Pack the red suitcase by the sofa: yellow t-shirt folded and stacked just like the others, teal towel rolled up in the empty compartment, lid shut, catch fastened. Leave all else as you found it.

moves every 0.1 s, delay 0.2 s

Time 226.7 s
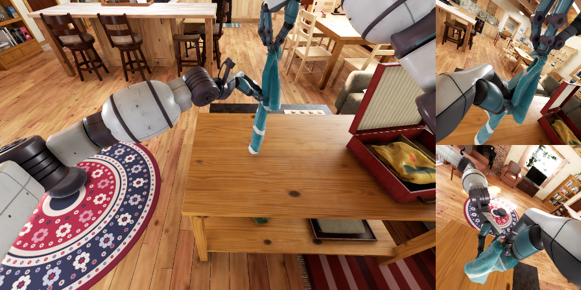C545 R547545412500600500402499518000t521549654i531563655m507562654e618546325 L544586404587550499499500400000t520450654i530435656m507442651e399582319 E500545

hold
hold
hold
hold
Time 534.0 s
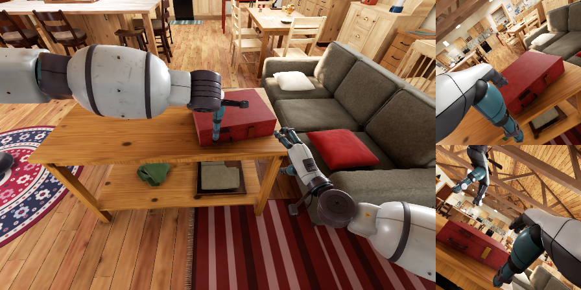C545 R563624371481557580486418556119t522486652i530630654m506630655e666585246 L504605391501599517498517401119t521514652i530372654m506369654e393531323 E500545

hold
hold
hold
hold
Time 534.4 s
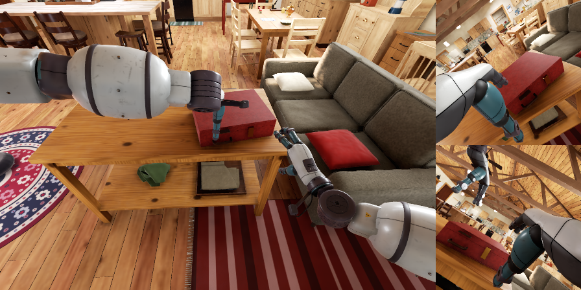C545 R563624371481557580486418556119t522486652i530630654m506630655e666585247 L504605391501599517498517402119t521514652i530372654m506369654e393531324 E500545

hold
hold
hold
hold
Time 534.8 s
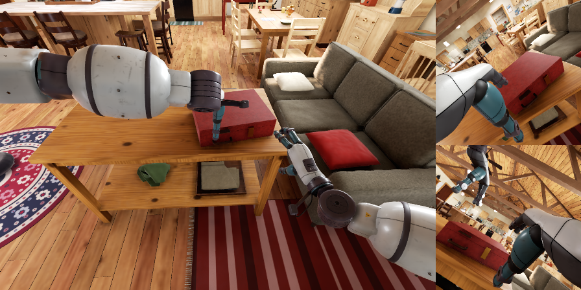C545 R563623372481557580486418556119t522486652i530630654m506630655e666585247 L504604392501598517498517402119t521514652i530372654m506369654e393531324 E500545

hold
hold
hold
hold
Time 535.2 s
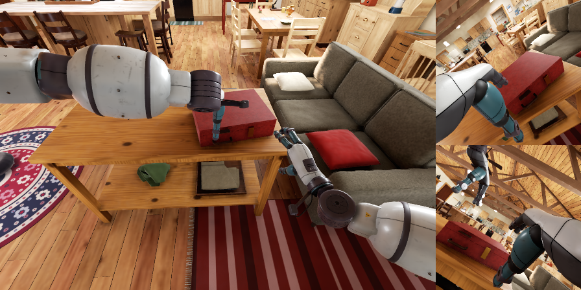C545 R563624371481557580486418556119t522486652i530630654m506630655e666585247 L504605392501599517498517402119t521514652i530372654m506369654e393531324 E500545

hold
hold
hold
hold
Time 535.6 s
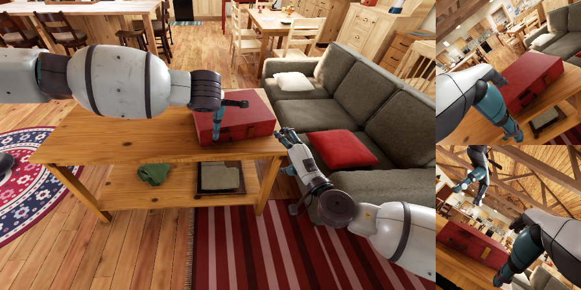C545 R563624371481557580486418556119t522486652i530630654m506630655e666585247 L504605392501599517498517402119t521514652i530372654m506369654e393531324 E500545

hold
hold
hold
hold
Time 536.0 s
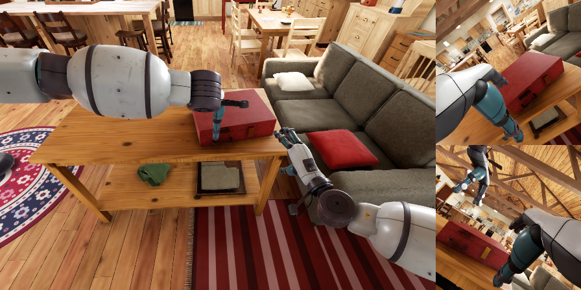C545 R563624371481557580486418556119t522486652i530630654m506630655e666585247 L504605392501599517498517402119t521514652i530372654m506369654e393531324 E500545

done
